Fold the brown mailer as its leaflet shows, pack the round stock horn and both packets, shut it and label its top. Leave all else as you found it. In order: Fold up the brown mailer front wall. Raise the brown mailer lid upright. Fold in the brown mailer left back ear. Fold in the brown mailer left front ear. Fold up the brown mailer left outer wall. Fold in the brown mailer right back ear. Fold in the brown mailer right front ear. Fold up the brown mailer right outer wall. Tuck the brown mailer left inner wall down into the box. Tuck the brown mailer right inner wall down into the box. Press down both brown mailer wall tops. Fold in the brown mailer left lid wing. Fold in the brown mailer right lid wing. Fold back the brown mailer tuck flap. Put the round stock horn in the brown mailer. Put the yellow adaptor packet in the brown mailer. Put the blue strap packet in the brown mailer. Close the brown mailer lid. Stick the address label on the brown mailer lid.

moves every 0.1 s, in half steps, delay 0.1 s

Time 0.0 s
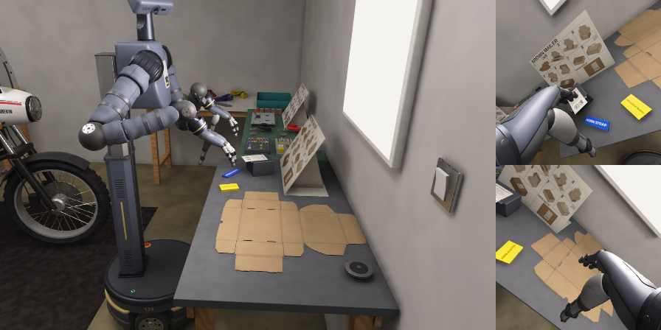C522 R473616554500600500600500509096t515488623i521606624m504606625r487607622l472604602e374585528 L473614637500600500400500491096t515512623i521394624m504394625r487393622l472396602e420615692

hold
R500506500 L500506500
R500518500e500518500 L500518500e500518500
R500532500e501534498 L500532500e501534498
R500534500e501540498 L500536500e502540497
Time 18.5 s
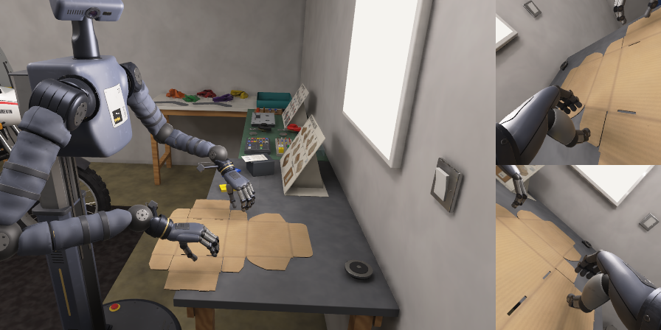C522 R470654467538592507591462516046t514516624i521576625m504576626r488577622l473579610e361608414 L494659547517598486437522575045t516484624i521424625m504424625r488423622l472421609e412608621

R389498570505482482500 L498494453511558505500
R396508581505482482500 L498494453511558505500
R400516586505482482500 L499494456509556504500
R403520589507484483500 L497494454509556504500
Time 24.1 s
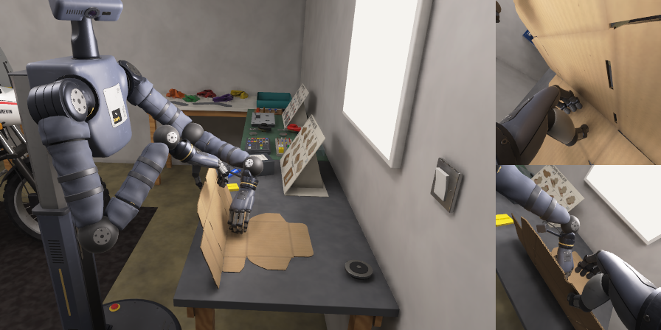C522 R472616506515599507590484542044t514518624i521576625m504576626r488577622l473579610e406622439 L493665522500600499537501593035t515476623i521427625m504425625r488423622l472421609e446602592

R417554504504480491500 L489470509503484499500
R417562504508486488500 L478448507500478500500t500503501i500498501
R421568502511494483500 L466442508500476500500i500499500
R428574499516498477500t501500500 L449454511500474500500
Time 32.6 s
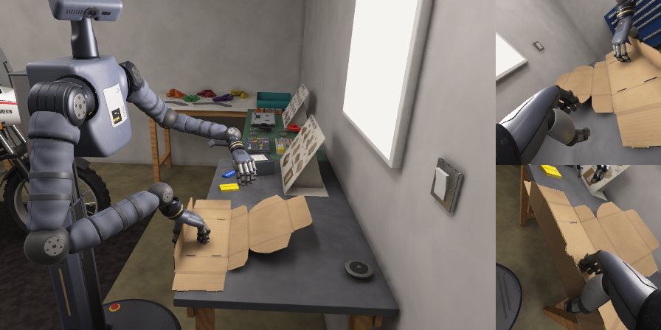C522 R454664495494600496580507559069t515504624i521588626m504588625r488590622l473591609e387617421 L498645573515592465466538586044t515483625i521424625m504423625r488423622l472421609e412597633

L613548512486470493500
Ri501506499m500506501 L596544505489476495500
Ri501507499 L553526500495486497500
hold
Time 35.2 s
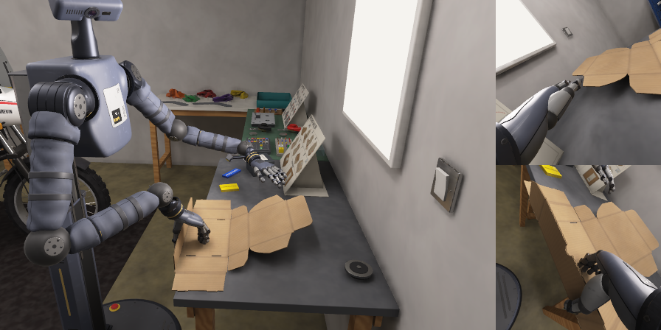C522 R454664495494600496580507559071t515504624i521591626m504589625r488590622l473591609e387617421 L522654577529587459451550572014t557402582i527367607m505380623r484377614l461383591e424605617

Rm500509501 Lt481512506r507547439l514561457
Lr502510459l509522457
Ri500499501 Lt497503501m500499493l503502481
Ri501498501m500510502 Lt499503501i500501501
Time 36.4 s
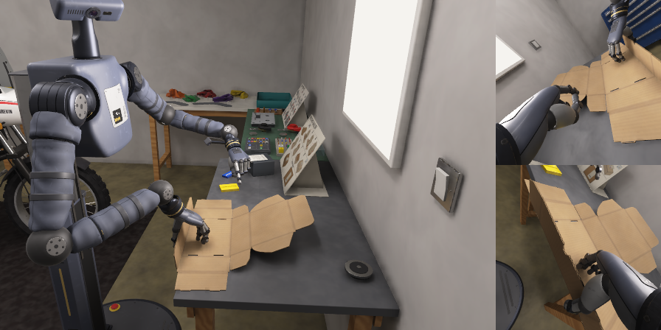C522 R453663495492599494581510557074t515504624i521588625m504598627r488590622l473591609e388617421 L489643573511595472470530591000t532422595i528390622m506460564r490463559l479463555e409593637

R485498497500520500500t501517500i499491500m500493499l500497501e478504507 L404518432519516508500
R485500497500522500500t501525498i499489500m500489499r500502500l500502499 L416530421518512505500
R485502497500520500500t500493500i500505500m500494500 L426540420515510503500
R485502497500520500500 L432546427512508503500
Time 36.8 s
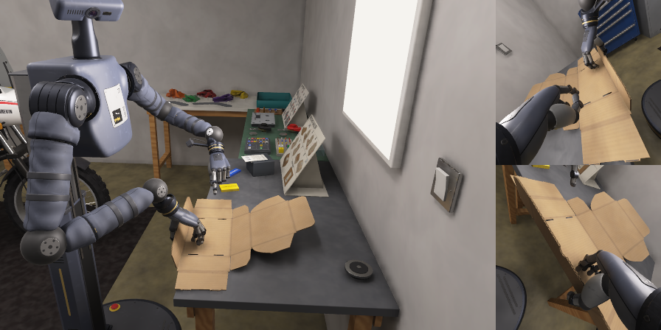C522 R450662494491599495589511545046t516523624i520579625m504590625r488588622l473590609e383618423 L469647559504599485479516596000t533422595i528390622m506460564r490463559l479463555e406589641

R484500499500520500500l500501500 L443550442509506504500
R484500499500520500500l500499501 L458552466506504502500
R485502497500522500500l500499500 L471552485504502501500
R485502497500522500500 L479552495
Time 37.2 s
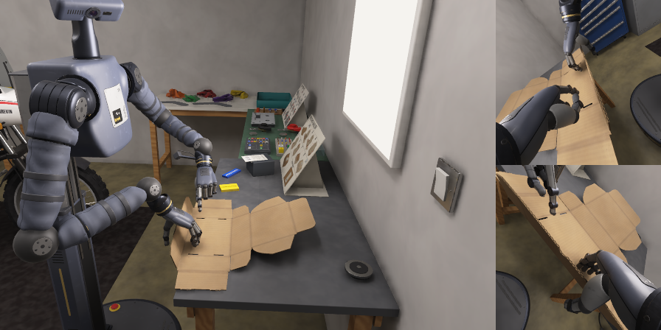C522 R447662494490599497594510531069t515505625i521589625m504590626r488589622l472591609e377619426 L458658549502600491482509598000t533422595i528390622m506460564r490463559l479463555e405596636

R483500496500520500500l500501500 L481544499
R483500496500520500500 L482530502
R479500498500516500500 L480514501
R472502502500510500500 L479504503500502500500
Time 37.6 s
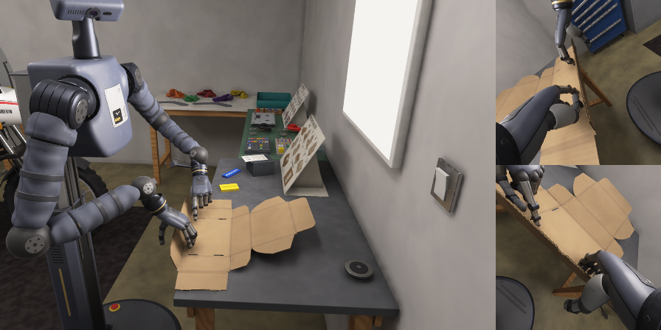C522 R443662493490599499598510516070t515505625i521589625m504590626r488589622l472592608e370620430 L454666549502600492482508598000t533422595i528390622m506460564r490463559l479463555e402598634

R471500504500506500500 L481500504500504500500
R477500506500504500500 L486500503500506500500
R485500504499504502500 L493500503
R491502503499504502500 L499500502500504500500
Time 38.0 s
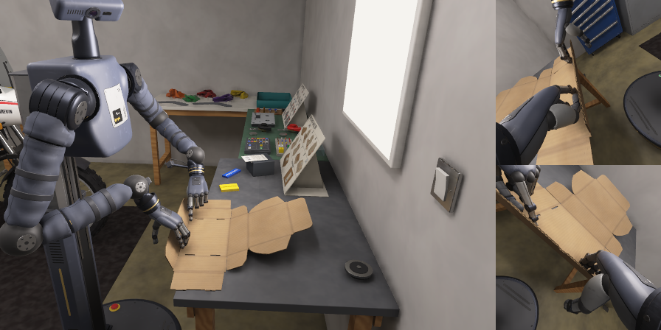C522 R438662494490599499599510512070t515505625i521589625m504590626r488589622l472591608e364619432 L451666549501600492485509598000t533422595i528390622m506460564r490463559l479463555e401597636

R492502502 L499500502
R493502503 L497500501
R494500501 L506500499
L523500499
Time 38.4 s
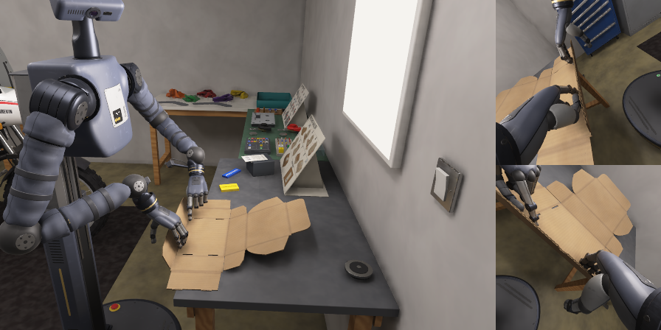C522 R436662494489599499599511510070t515505625i521590625m504590626r488589622l472591608e363619433 L450666550501600492487509599000t533422595i528390622m506460564r490463559l479463555e401597636

L534500499
L537500499
L530504499
L518508498
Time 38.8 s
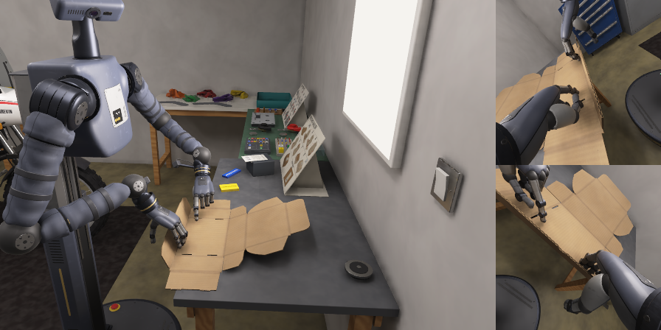C522 R436662494489599499599511510070t515505625i521589625m504590626r488589622l472591608e362619433 L457666549501600492487508599000t533422595i528390622m506460564r490463559l479463555e404598634

L508512498
L506514502
R512500501500492500500 L504512501
R528500502500474500500 L503510499
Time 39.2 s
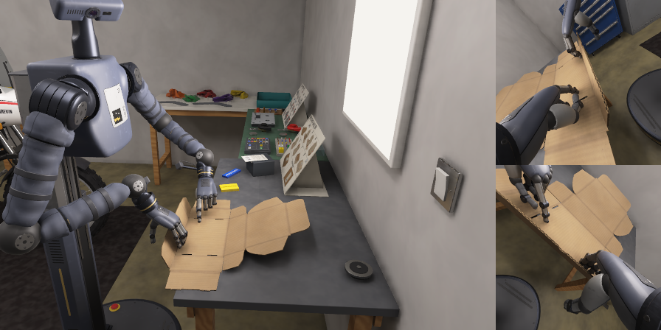C522 R436662494489599499599511511070t515505625i521589625m504590626r488589622l472591608e363619433 L459668549501600491487509599000t533422595i530388621m506460564r490463559l479463555e406600632

R539500503500462500500
R544500503500458500500 Li499502501
R541500504500456500500
R539500503500458500500 Li498503501
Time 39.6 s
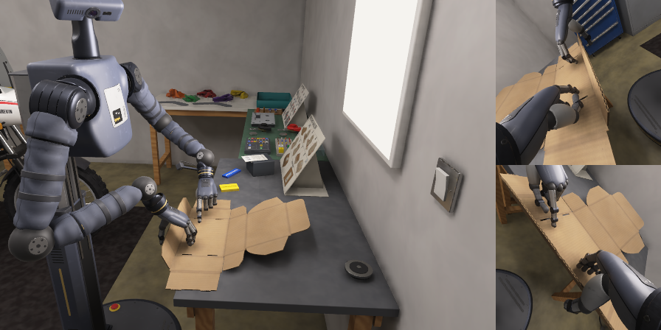C522 R443662495490599496594511533070t515505625i521589625m504590626r488589622l472591608e374619427 L459668549501599490487510599000t533422595i530388621m506460564r490463559l479463555e406600632

R532504503503468499500
R519512501502482501500
R504518501 Li499505501
R500520500500498500500
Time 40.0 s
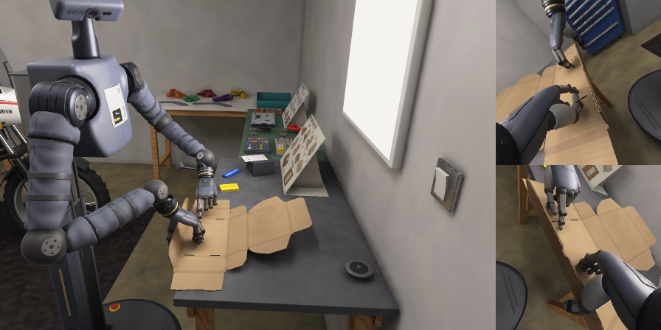C522 R450663496491599494583511555070t515504624i521589625m504589625r488589622l472591608e384618422 L459668549501599490487510599000t533422595i529388620m506460564r490463559l479463555e406600632

R496522499 L501496503i499505502
L501472503
Ri500502501 L512448511500500500500
Rm501504501 L530434523494496498500i501500500
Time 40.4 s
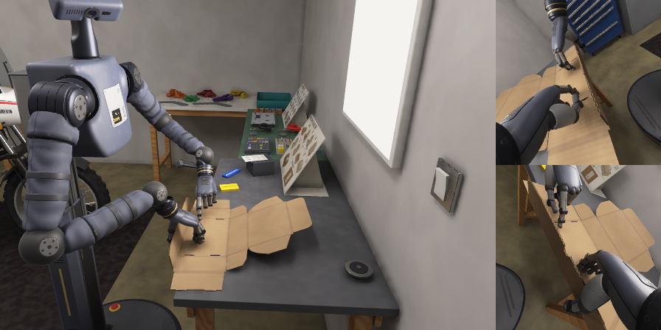C522 R450664496494600496583508556069t515504624i521587625m504587625r488589622l472591608e384617421 L459664549501600491487509599000t533422595i528392622m506460564r490463559l479463555e406599633

Rt499501500i501503501 L554436542487492498500i501498499
R497520498i501504500m501504501 L579446559481490496500
Rm500504501 L594454572476486496500
L601456576476486496500i500499500
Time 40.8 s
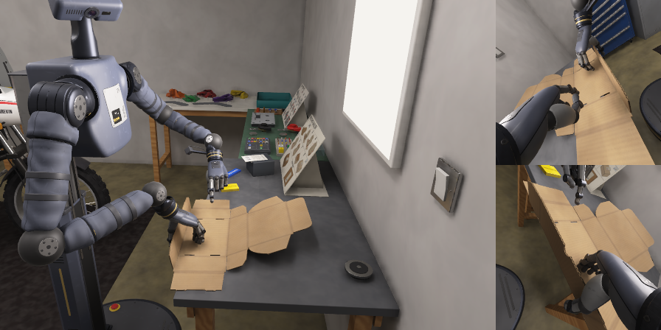C522 R450664496494600496583507556069t515504624i520587626m504588625r488589622l472591608e384617421 L472651559505598480481520596000t533422595i529391621m506460564r490463559l479463555e407592638

Ri502505500m500505501 L604464571477484494500
L608476562477482494500
Ri502506500 L614500546478478493500
Ri502506499m500506500 L618528525481474492500
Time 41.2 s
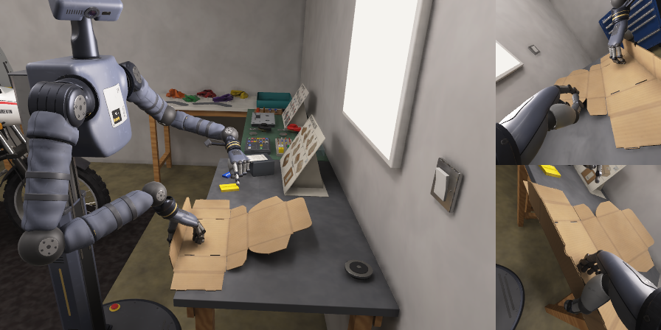C522 R450664496494600496583507556069t515504624i521587626m504588625r488589622l472591608e383617421 L494644573512593465471537588000t533422595i529390621m506460564r490463559l479463555e410593636

L619548511485472494500
Ri502507499 L620556505487472494500
Rt500501500m500506501 L594546501491478496500
Rm499506501 L546524497497488498500
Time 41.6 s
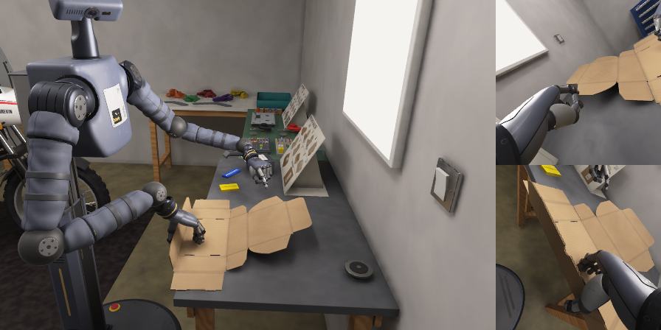C522 R450664496494600496583507555069t515504624i521588625m505589624r488589622l472591608e383617421 L517652575523588458458548577000t533422595i529390621m506460564r490463559l479463555e423603621

L512508501
hold
Rm499506502
Ri502506501m499506502
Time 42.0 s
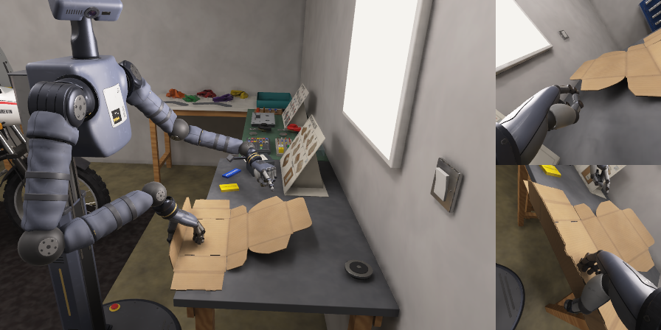C522 R450664496494600496583507556070t515505624i521590625m504589624r488589622l472591608e383617421 L522654575526587457455550574000t533422595i529390621m506460564r490463559l479463555e427604617

Rt501500500 L504508498
Rm499507502 L501534498500496500500
L501562496500494500500
L499568484500494500500
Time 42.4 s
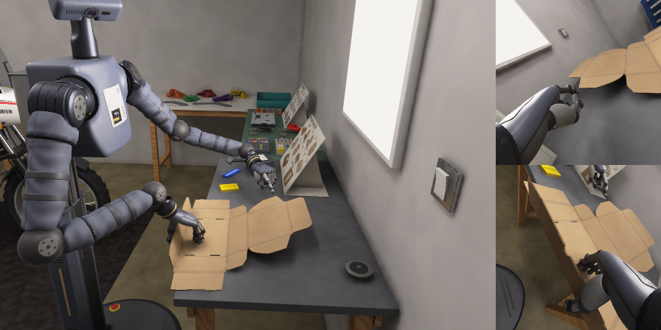C522 R450664496494600496583507556070t516505624i521590626m504589625r488589622l472591608e383617421 L522659574527587458454550573000t533422595i529390621m506460564r490463559l479463555e427605615

Rt499499500i501505499 L501550470
Rm499508501 L502524455500500500500e504508481
L503500446500504500500e503502492
Rm500508501 L497470454502510501500
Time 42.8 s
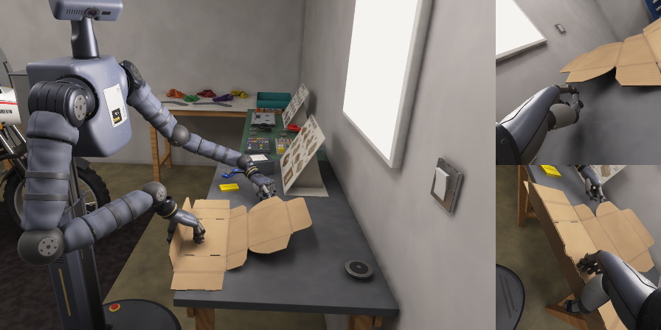C522 R450664496494600496583507556071t515504624i522591626m504589625r488589622l472591608e383617421 L522667567528586458453550572000t533422595i529390621m506460564r490463559l479463555e428608609

Ri501503499 L489448470503516502500
L482430488503524502500
Rt500501500i501501500 L471424497503530502500
Rm500508502 L464422500503532502500
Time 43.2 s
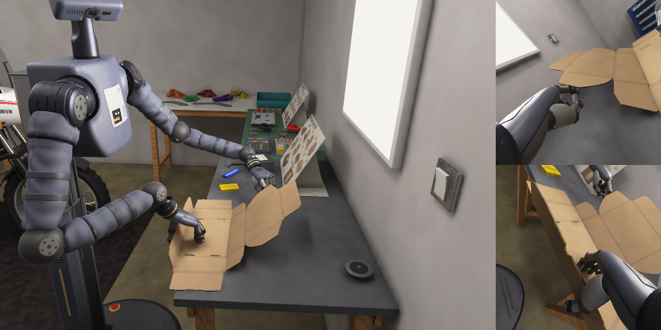C522 R450664496494600496583507556072t515504624i522593625m503589625r488589622l472591608e384617421 L519657562522587457461548578000t533422595i528391622m506460564r490463559l479463555e427606614

Ri500499500 L457426499505534503500i501499499
L448434501505538503500
Ri500498500m501508502 L440442500506538502500i501498499e500468536
Ri499498501m501509502 L431454499506538502500e493472534
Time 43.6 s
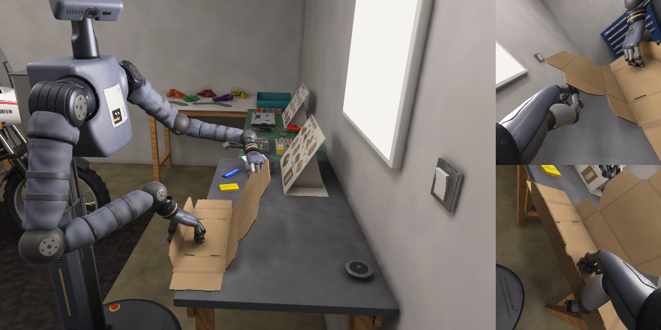C522 R450664496494600496583507555072t515504624i522592625m503589625r488589622l472591608e384617421 L507640562509589456484545588000t533422595i529391621m506460564r490463559l479463555e427599622

Ri499497501 L424468494506538502500e491478528
L428490482506532502500i501498500
Ri499496500 L437510469509524501500
L453528456509516501500
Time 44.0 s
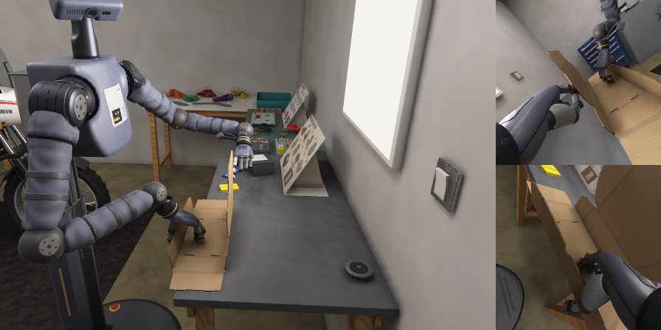C522 R450664496494600496583507555071t515504624i522592625m503589625r488589622l472591608e383617421 L491635560498592460506540592000t533422595i528390621m506460564r490463559l479463555e425595628

Ri499495500 L467540446507508500500i502498499
Rm502510502 L483548440507502500500
Ri499496501 L493552439
L501550438504500501500
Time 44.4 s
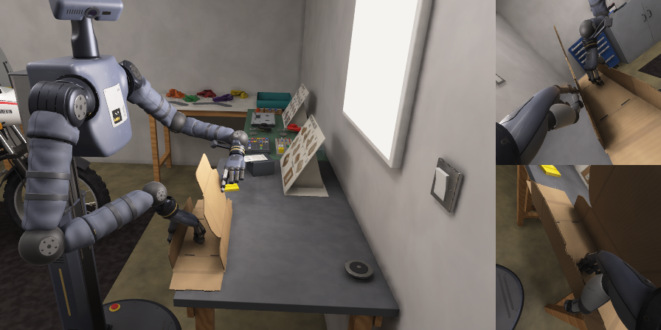C522 R450664496495600495583507555070t515504624i521590625m504589625r488589622l472591608e384617421 L484643548496594466511535593000t533422595i529388621m506460564r490463559l479463555e424598625

L503550439506500499500i501501500
L506542441
L511538442503498499500i501502500
Rm501511501 L512536443503498499500i500503501
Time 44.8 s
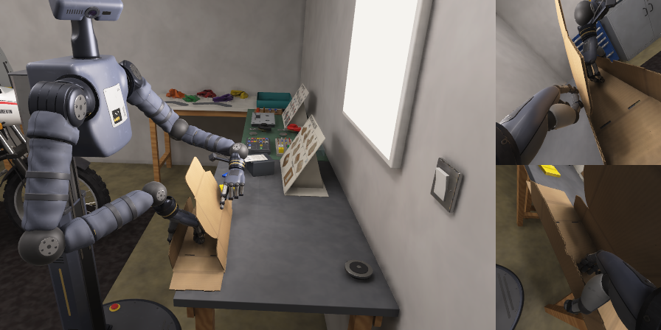C522 R450664496495600496583507555070t515504624i521589626m504589625r488589622l472591608e383617421 L484652537496595468511532594000t533422595i529388620m506460564r490463559l479463555e427604616

Ri500497500 L510532446503498499500
L505522465i501503501
L502512487e505500496
L497506501
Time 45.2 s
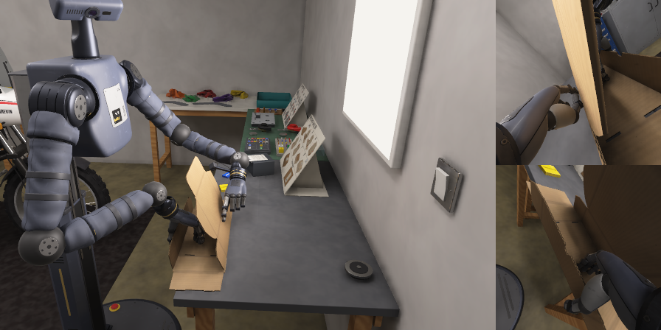C522 R450664496495600496583507555070t515504624i521589626m504590625r488589622l472591608e383617421 L486658526496595469509531594000t533422595i528391621m506460564r490463559l479463555e430607608

hold
hold
L499502502
Ri500497499
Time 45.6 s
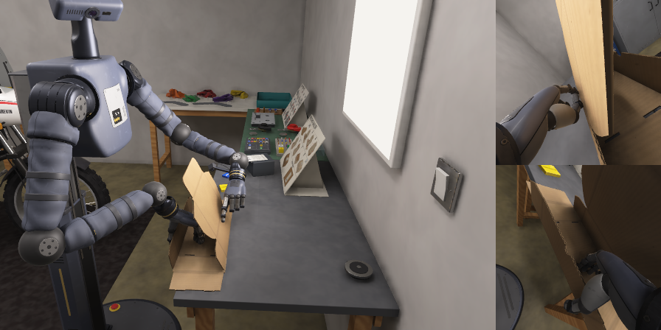C522 R450664496495600496583507555070t515504624i521589626m504590625r488589622l472591608e383617421 L486658526497595469509531595000t533422595i528390621m506460564r490463559l479463555e430607609

Li503502501
Rm501509502 Li503502501
Ri500502500
Ri500503501
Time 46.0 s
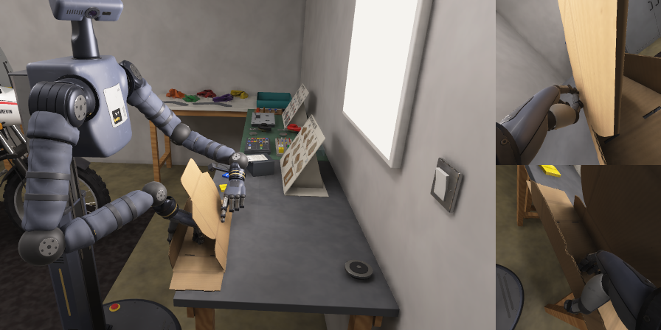C522 R450664496495600495583507555069t515504624i521586625m504590625r488589622l472591608e383617421 L485658526497595469509531595000t533422595i528391621m506460564r490463559l479463555e430607609

L500500507
L499486530500502500500
Rm500508502 L496472555
Ri500502500 L497462568497504501500i502501500
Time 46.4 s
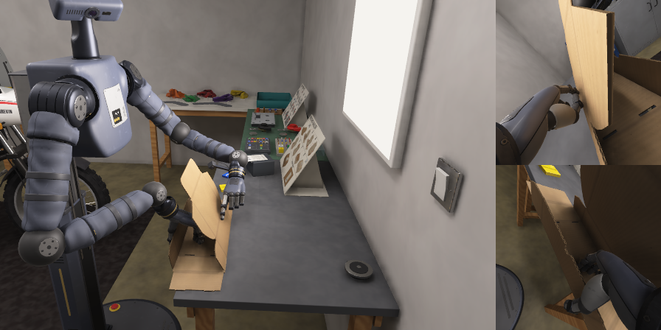C522 R450664496495600496583507555070t515504624i521588626m504590625r488589622l472591608e383617421 L485657528497595469509531595000t533422595i529391622m506460564r490463559l479463555e429606611

L497462568
L500458563496502499500i502500500
Rm500507502 L503454560496502499500
L505452559494502501500i501500500
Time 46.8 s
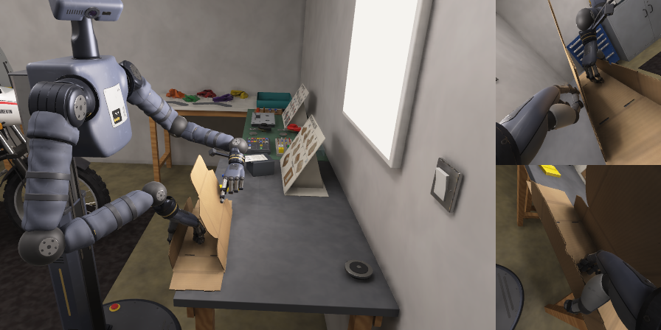C522 R450664496495600496583507556070t515504624i521588626m504590625r488589622l472591608e383617421 L484647544497594466511534594000t533422595i530391622m506460564r490463559l479463555e426602621

L511452561494500501500
Rt499500500i501503499 L526454561492496502500
L543460558491492503500i500499500
L562480547492482502500
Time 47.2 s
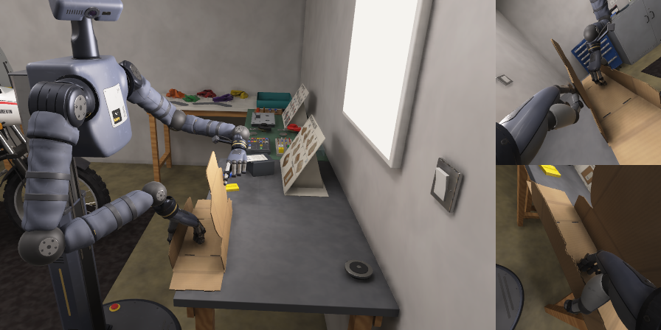C522 R450664496495600496583507556071t515504624i521590625m504590625r488589622l472591608e383617421 L488636557497592462509538592000t533422595i530391622m506460564r490463559l479463555e423597627

Ri500499500m501506502 L574500534493474500500i499499500e516496491
L576520523493468500500e516504484
L575534522494466501500e515512479
Rt501500500 L567546534497470501500e515514479
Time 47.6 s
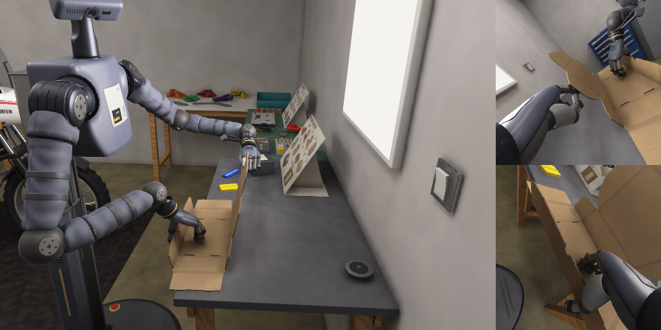C522 R450664496495600496583507556071t514504624i521590625m504590625r488589622l472591608e383617421 L503637564504590457491544589000t533422595i529390621m506460564r490463559l479463555e427596626

L555552550503478499500
L522562563510490500500
L488572567513500502500
Rm500506502 L457586546511504502500
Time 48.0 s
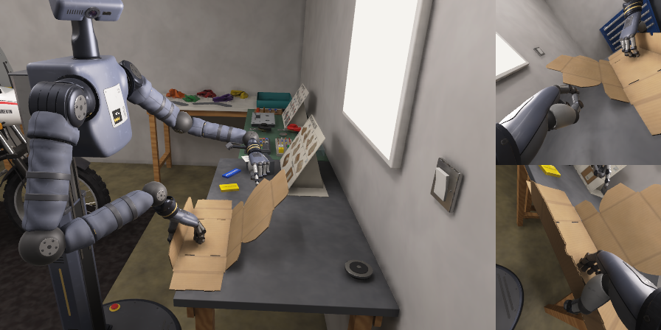C522 R450664496495600496583507556071t515504624i521590625m504590625r488589622l472591608e383617421 L511649575509591460479541589000t533422595i529390621m506460564r490463559l479463555e429597622

L444588518
L458560501
L487522498
hold
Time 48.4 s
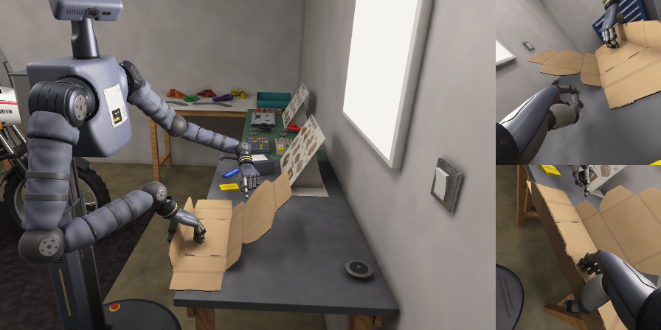C522 R450664496495600495583507556071t515504624i521590625m504590625r488589622l472591608e384617421 L501663579508593463480538590000t533422595i529390621m506460564r490463559l479463555e424601622

hold
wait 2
Rt499500501 L502500501
hold
L500500500
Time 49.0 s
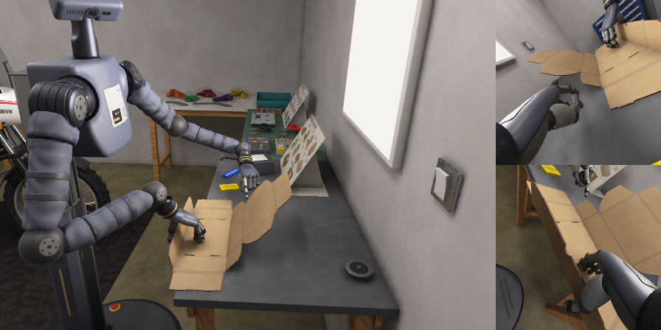C522 R450664496495600496583507556072t515503625i521590625m504590625r488589622l472591608e384617421 L502663579508593463481538591000t533422595i529390621m506460564r490463559l479463555e423601622

Rt500501500
hold
Rt500502499
L501516491497500501500
L498540474491502499500
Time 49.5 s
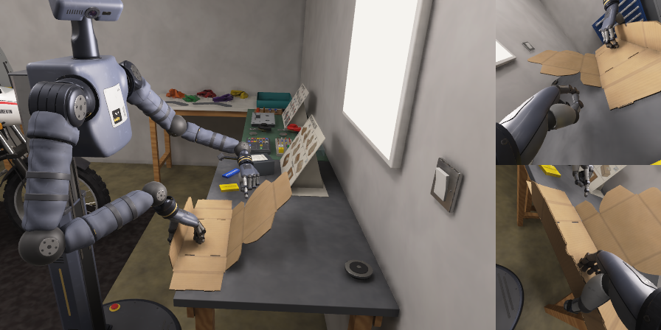C522 R450664496495600496583507556071t515504625i521590625m504590625r488589622l472591608e384617421 L501663579508593463480538591000t533422595i529390621m506460564r490463559l479463555e423601623

Rm500505502 L493550457487504498500
L488538446488504497500
Rt500499500 L477514453496500499500e474512499
L461488476504494501500
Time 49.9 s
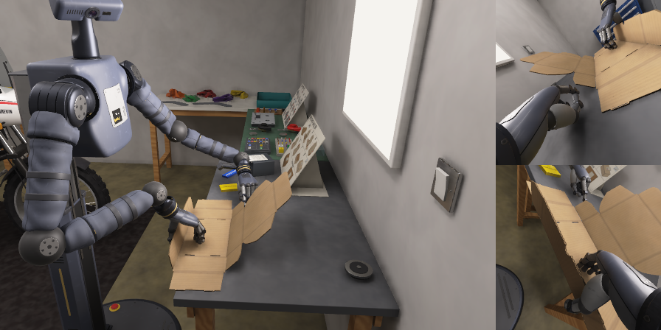C522 R450664496495600496583507556070t515505624i521590625m504589625r488589622l472591608e384617421 L500670571509589456483545588000t533422595i529390621m506460564r490463559l479463555e424606615

L453470494515490503500
L449462497521486505500
L447462488526482508500
Rm501506502 L449464479528480509500i500499499
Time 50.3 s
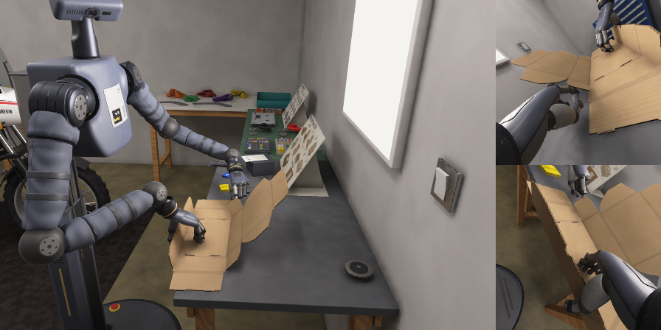C522 R450664496495600495583507556070t515505624i521590625m504589625r488589622l472591608e384617421 L490666568510593465476536590000t533422595i529390622m506460564r490463559l479463555e412603626

L452464467527482511500
L456466458527482514500i500500499
L463470451527480514500
L472476445525478513500
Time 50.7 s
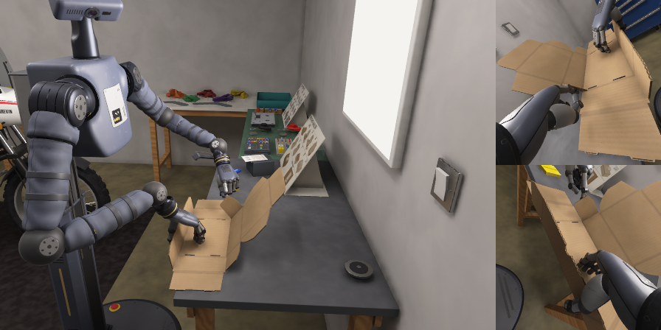C522 R450664496495600495583507556070t515505624i521590625m504590625r488589622l472591608e384617421 L479658563506599486461515591000t533422595i528390621m506460564r490463559l479463555e408594637

L486484439518478510500i501499500
Rm501505502 L494496438508478506500
L503508439502478501500
L512520440500478500500i501499500
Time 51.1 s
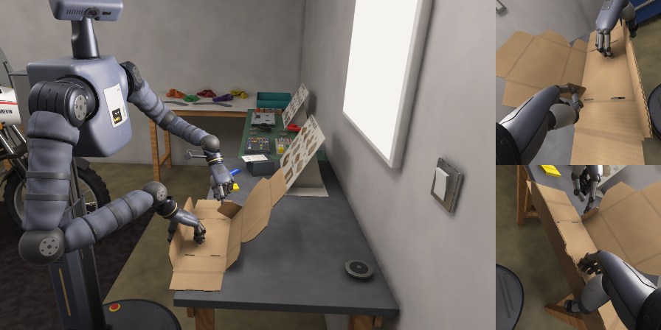C522 R450664496495600495583507556070t515505624i521590625m504590625r488589622l472591608e384617421 L475655551500600500447500585000t533422595i528391621m506460564r490463559l479463555e411599631

Rt501499501 L516522452500482500500
L515516471
L511512488
Rm500505502 L512510493i500499500
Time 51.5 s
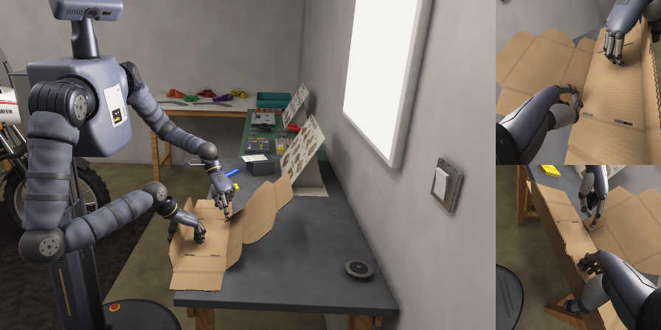C522 R450664496495600495583507556072t516503625i521590625m504590625r488589622l472591608e384617421 L477658541500600500437500578000t533422595i529391622m506460564r490463559l479463555e412607622

L511508495
L509508497
Rt499502499 L507506497i500499499
L505504496i500498499
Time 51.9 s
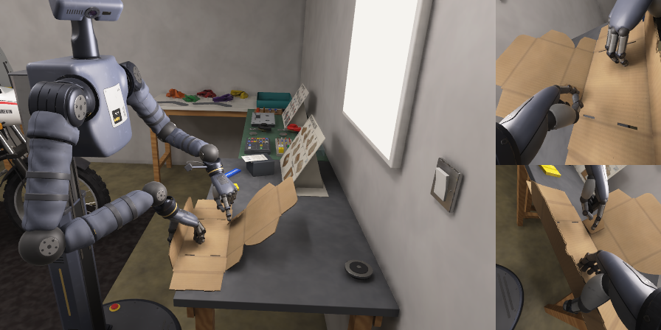C522 R450664496495600496583507556072t516503625i521590625m504590625r488589622l472591608e384617421 L478660540500600500437500578000t533422595i529390622m506460564r490463559l479463555e413608620

Li500499499
L503502499
hold
hold
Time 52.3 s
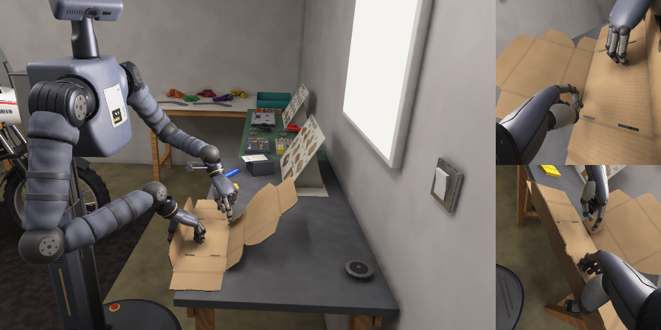C522 R450664496495600495583507556070t515505624i521590625m504590625r488589622l472591608e384617421 L479660540500600500437500578000t533422595i529390621m506460564r490463559l479463555e414608620

L487486525500506500500
L477472552500514500500
L481474570500520500500i499500501
L494486576496524499500
